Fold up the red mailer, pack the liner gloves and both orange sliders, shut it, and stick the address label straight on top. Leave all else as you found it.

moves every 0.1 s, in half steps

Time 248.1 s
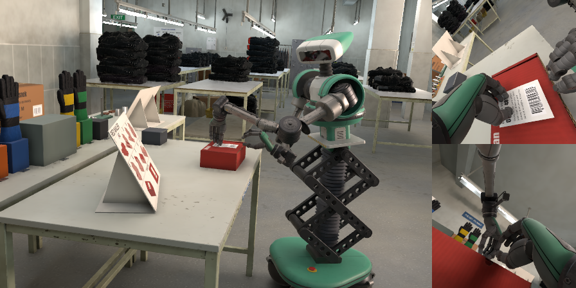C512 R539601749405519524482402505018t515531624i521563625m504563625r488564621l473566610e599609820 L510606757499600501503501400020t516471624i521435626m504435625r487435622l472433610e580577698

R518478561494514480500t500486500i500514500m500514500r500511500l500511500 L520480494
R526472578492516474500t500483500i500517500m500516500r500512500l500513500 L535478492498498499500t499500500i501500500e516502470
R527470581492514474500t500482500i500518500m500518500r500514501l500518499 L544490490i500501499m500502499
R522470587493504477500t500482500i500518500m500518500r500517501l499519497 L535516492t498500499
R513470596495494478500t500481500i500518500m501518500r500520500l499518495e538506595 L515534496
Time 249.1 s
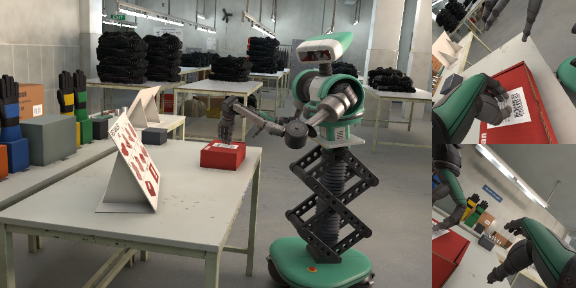C512 R545592793421559516442419511096t515488623i521605624m504606625r487605622l472604602e613607862 L521604754500600500504500400013t515465623i521438624m504436624r487435622l472433610e586581690

R459538536495486482500 L542490491t500503501
R469530519499492488500r500501500 L530518492m500499501
L513534495i500499500
L505528498
hold
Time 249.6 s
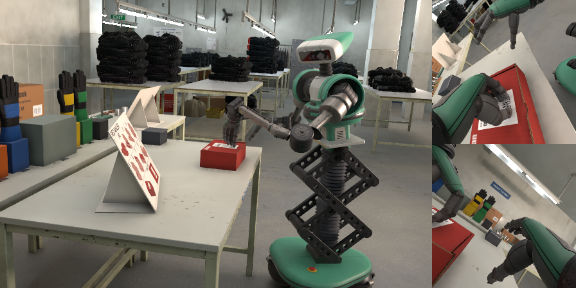C512 R540597796424564511436423509096t515488623i521606624m504606625r487607622l472604602e613602871 L527607753499600500504500400019t515470624i521436625m504436625r487435622l472433610e591583686

hold
Lt500501500
R498500499
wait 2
Lt501501501
Lt501502501i501497501m501498501r500499500l500499500
L501486498t501509501i501491501m501492501r500493500l500493500
L501446498t501517500i501483500m501486500r500489500l500488500
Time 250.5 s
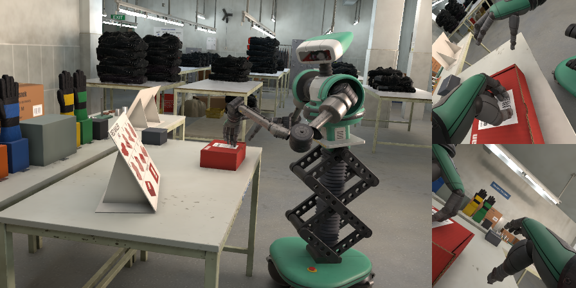C512 R540597796424564511436423509096t515488623i521606624m504606625r487607622l472604602e613602871 L527605753500600500503500400028t516475625i521431626m505432626r487432622l472430610e591583686

L495424478502498501500t500519499i500481499m500482499r500488500l501487500
L490440445504492502500t499517499i500483499m499482499r500486500l500482499
L487458419504488500500t499516500i499485500m499483500r500484500l501485498
L484464411504488500500t500516500i500485500m500484500r500482500l500486496
R500500500 L481466412504488500500t500517499i500487500m500483500r500482500l500486494
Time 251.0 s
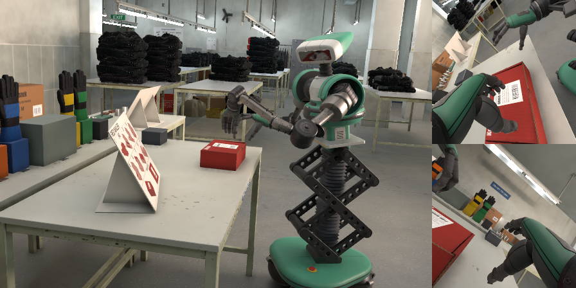C512 R540597796424564511436423509096t515488623i521606624m504606625r487607622l472604602e613602871 L523591736499600503512503401082t515501624i521404626m504405625r487407622l473406607e591577680

L482466415504488500500t500513498i500490499m500486500r500483500l499488494
L484464416504488500500t500508499i500494499
L485464414504488502500i500495499m500497500l500497498
L485466414504488502500
L484466416504488500500
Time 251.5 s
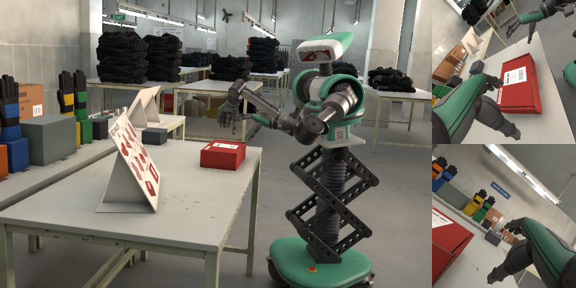C512 R540597796424564511436423509096t515488623i521606624m504606625r487607622l472604602e613602871 L519582715498600507522507403096t515512623i521394624m504394625r487394622l473399604e595572673

L489474438503492499500
L496488472500496500500
hold
hold
L499500502500500500500
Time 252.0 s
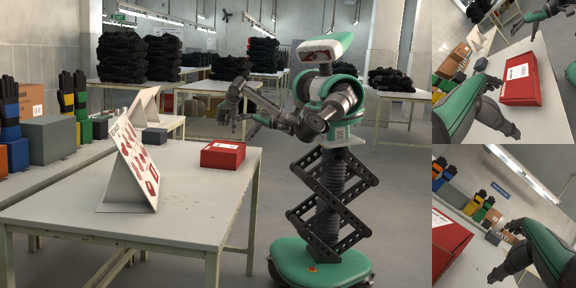C512 R540597796424564511436423509096t515488623i521606624m504606625r487607622l472604602e613602871 L518579707498600508526508404096t515512623i521394624m504394625r487394622l473398604e595570671

hold
hold
hold
hold
hold
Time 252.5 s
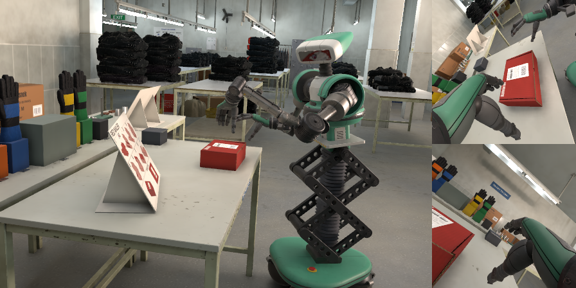C512 R540597796424564511436423509096t515488623i521606624m504606625r487607622l472604602e613602871 L517579707498600508526509404096t515512623i521394624m504394625r487394622l473398604e595570671

hold
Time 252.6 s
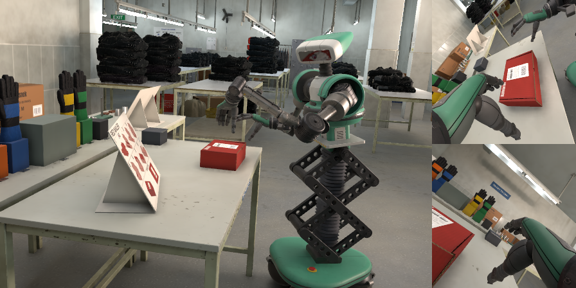C512 R540597796424564511436423509096t515488623i521606624m504606625r487607622l472604602e613602871 L517579707498600508526509404096t515512623i521394624m504394625r487394622l473398604e595570671

hold
hold
hold
hold
hold
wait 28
done
